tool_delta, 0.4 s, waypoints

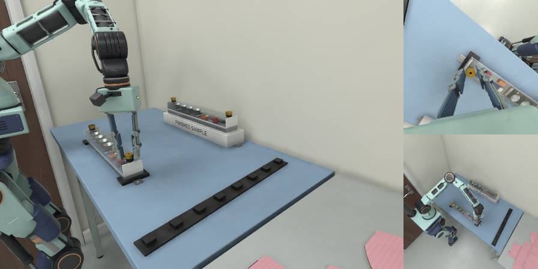R -220 272 629, 0 100 0, -100 0 4, 33. Base. Camera 355, -2 34 94, 100 4 0

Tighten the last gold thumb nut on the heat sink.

R499499499500500395500
